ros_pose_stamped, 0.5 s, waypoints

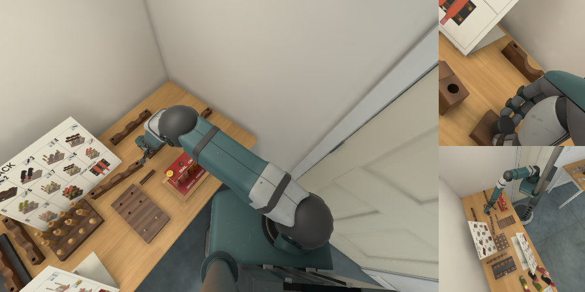R 397 560 42, 0 0 -100, 54 84 0, 20, tips 15 28 124, 24 64 125, 6 63 125. Base. Head 4 64. Camera 2 177 929, 44 3 -90, 6 -100 0
pose: {position: {x: 0.3968, y: 0.5602, z: 0.0417}, orientation: {x: -0.279, y: -0.960, z: 0.001, w: 0.001}}
gripper: {position: 0.0202}
thumb: {thumb_x: 0.0153, thumb_y: 0.0285, thumb_z: 0.1240}
index: {index_x: 0.0242, index_y: 0.0644, index_z: 0.1253}
middle: {middle_x: 0.0060, middle_y: 0.0629, middle_z: 0.1252}
base: {forward: 0.0000, left: 0.0000, turn_left: 0.000}
head: {pan: 0.065, tilt: 1.110}

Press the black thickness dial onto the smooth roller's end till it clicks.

pose: {position: {x: 0.3968, y: 0.5604, z: 0.0596}, orientation: {x: -0.279, y: -0.960, z: 0.001, w: 0.001}}
gripper: {position: 0.0053}
thumb: {thumb_x: 0.0161, thumb_y: 0.0425, thumb_z: 0.1204}
index: {index_x: 0.0232, index_y: 0.0582, index_z: 0.1239}
middle: {middle_x: 0.0057, middle_y: 0.0564, middle_z: 0.1226}
